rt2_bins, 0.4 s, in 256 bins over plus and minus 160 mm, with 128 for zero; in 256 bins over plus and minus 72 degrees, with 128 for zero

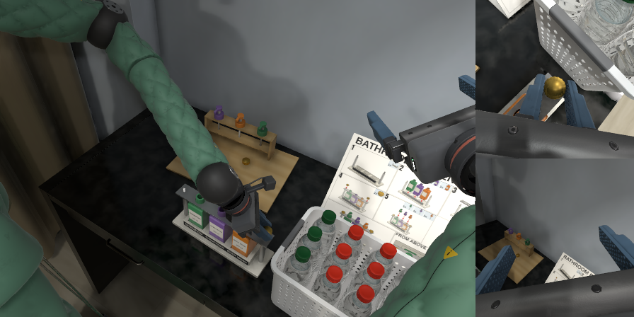R 582 -511 629, 71 67 -21, 68 -59 43, 110. L 569 -327 160, 38 -43 -82, -76 -65 -1, 27. Base. Camera 129 -574 896, 55 44 -71, 66 -75 5

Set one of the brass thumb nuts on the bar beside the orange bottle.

0 128 128 128 128 128 128 0 128 128 121 128 128 128 255 128 128 128
